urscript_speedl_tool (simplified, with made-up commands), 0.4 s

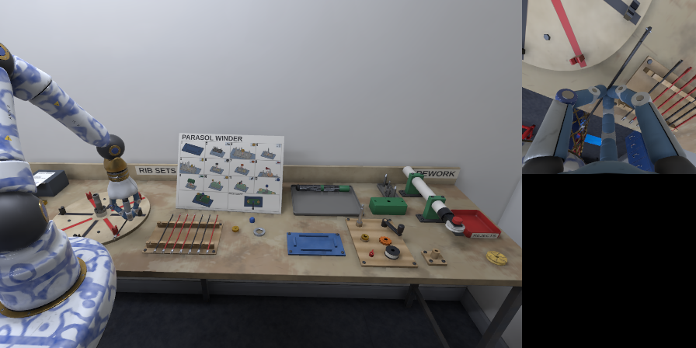R -442 589 777, 0 100 0, 100 0 -3, 0, tips 0 -12 145, 5 2 146, -5 2 146. Base. Camera 681, 0 49 87, 100 1 0

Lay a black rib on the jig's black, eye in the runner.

speedl(in_tool([-0.024, -0.287, 0.011, 0.01, -0.01, 0.00]), a=5)
rq_move(244)
set_thumb([0.000, 0.000, 0.000])
set_index([0.000, 0.000, 0.000])
set_middle([0.000, 0.000, 0.000])
set_base([0.000, 0.000, 0.000])
